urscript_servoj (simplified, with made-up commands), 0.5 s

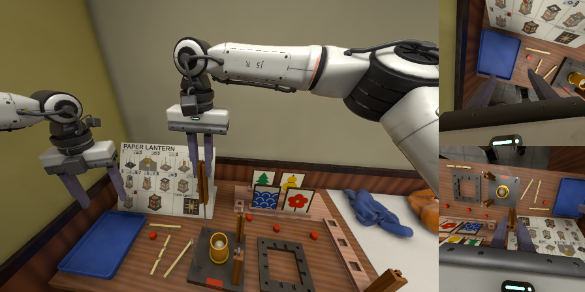R joints 117 18 -100 78 -65 94 85, 488 -70 1110, 0 0 -100, 44 90 0, 22. L joints 119 29 -123 78 -61 79 -140, 540 200 1026, 0 0 -100, 0 -100 0, 80. Torso joints 380. Base. Camera 157 -24 1374, 83 -23 -50, -27 -96 0
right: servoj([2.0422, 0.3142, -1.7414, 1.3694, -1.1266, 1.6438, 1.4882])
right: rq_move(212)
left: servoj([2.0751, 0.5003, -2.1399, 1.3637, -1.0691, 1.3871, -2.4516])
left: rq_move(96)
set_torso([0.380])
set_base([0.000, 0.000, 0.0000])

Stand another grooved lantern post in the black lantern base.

right: servoj([2.0293, 0.3185, -1.7479, 1.3821, -1.1374, 1.6268, 1.4924])
right: rq_move(226)
set_base([0.000, 0.000, -0.0001])
